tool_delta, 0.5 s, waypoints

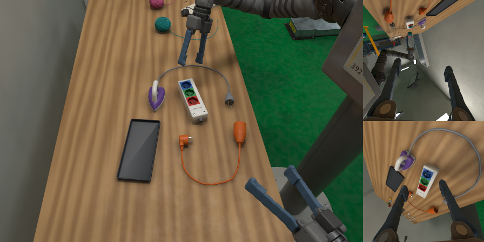R 27 700 822, -22 88 -43, 66 46 60, 90. L 199 576 270, -48 7 87, -81 -40 -42, 124. Camera 845, -1 80 60, 100 1 0

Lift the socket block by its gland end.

R465488595464483564500 L500500500
